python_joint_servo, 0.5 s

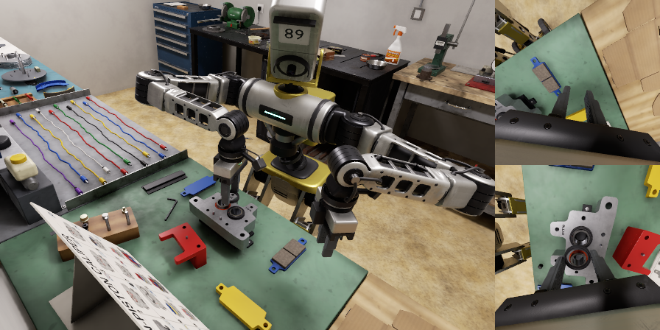R joints 103 13 -92 109 -78 87 -10, 330 20 118, 0 0 -100, 97 26 0, 48. L joints 93 74 -76 121 99 -104 2, 351 309 146, 0 0 -100, 72 70 0, 28. Torso joints 361. Base. Camera 845 443 664, -67 -49 -56, -62 78 6
right.servo_j([1.791, 0.225, -1.606, 1.898, -1.361, 1.514, -0.168])
right.gripper.move(0.048)
left.servo_j([1.615, 1.297, -1.327, 2.115, 1.732, -1.807, 0.041])
left.gripper.move(0.028)
torso.move(0.361)
base.move(0.000, 0.000, 0.000)

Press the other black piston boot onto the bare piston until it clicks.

right.servo_j([1.792, 0.219, -1.606, 1.893, -1.361, 1.515, -0.167])
right.gripper.move(0.039)
left.servo_j([1.615, 1.305, -1.325, 2.121, 1.733, -1.806, 0.040])
base.move(0.000, 0.000, -0.077)
